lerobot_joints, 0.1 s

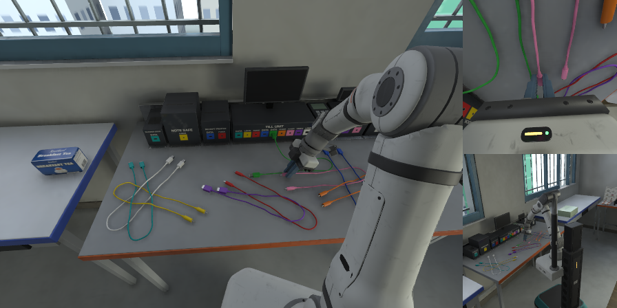R joints -5 25 113 24 51 -126, 505 110 28, -14 31 -94, -91 -42 0, 10. Torso joints 391. Base. Head 17 46. Camera 1 174 603, 66 21 -72, 30 -95 0
{"j1.pos": -5.0, "j2.pos": 24.8, "j3.pos": 113.2, "j4.pos": 24.0, "j5.pos": 51.4, "j6.pos": -126.2, "grip.pos": 10, "t1.pos": 390.5, "forward.pos": 0.0, "left.pos": 0.0, "turn_left.pos": 0.0, "pan.pos": 17.4, "tilt.pos": 45.8}

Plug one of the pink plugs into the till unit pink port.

{"j1.pos": -4.5, "j2.pos": 22.0, "j3.pos": 110.9, "j4.pos": 24.0, "j5.pos": 54.2, "j6.pos": -118.6, "grip.pos": 0, "t1.pos": 390.6, "forward.pos": 0.1, "left.pos": 0.0, "turn_left.pos": 0.0, "pan.pos": 17.4, "tilt.pos": 45.8}
